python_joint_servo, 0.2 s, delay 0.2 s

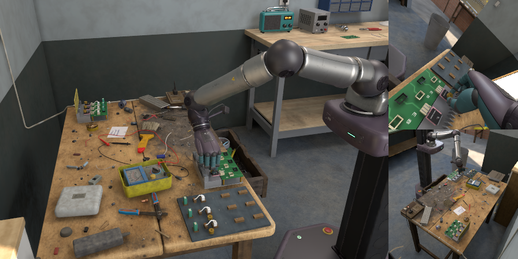R joints -7 73 -47 73 -104 -89 28, 558 -66 60, 0 0 -100, -11 99 0, 2, tips 16 35 124, 16 59 125, 7 44 73, -10 41 66, -21 40 59. Torso joints 692. Base. Camera 860 867 714, -22 -86 -46, -97 25 -1
arm.servo_j([-0.129, 1.276, -0.815, 1.281, -1.812, -1.555, 0.496])
arm.gripper.move(0.002)
arm.move_thumb(0.016, 0.035, 0.124)
arm.move_index(0.016, 0.059, 0.125)
arm.move_middle(0.007, 0.044, 0.073)
arm.move_ring(-0.010, 0.041, 0.066)
arm.move_little(-0.021, 0.040, 0.059)
torso.move(0.692)
base.move(0.000, 0.000, 0.000)

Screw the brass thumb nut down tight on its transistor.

arm.gripper.move(0.010)
arm.move_thumb(0.012, 0.029, 0.124)
arm.move_index(0.019, 0.064, 0.125)
